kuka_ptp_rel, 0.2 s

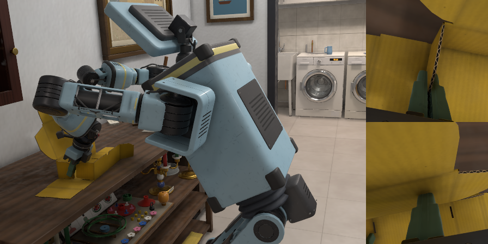R joints 122 15 -84 76 -109 83 -127, 659 -53 979, 42 4 -91, 13 -99 2, 0. L joints 134 23 -125 105 -116 59 -80, 565 117 830, 47 4 -88, 9 -100 0, 2. Torso joints 376. Base. Camera -366 1176 1344, 39 -89 -25, -92 -39 -5

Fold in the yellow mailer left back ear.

R: PTP_REL {A1 -2.66, A2 10.21, A3 0.98, A4 12.16, A5 0.86, A6 -1.54, A7 2.09}
L: PTP_REL {A1 0.01, A2 0.05, A3 -0.03, A4 0.13, A5 -0.21, A6 -0.03, A7 0.09}
L: GRIP(0.0)
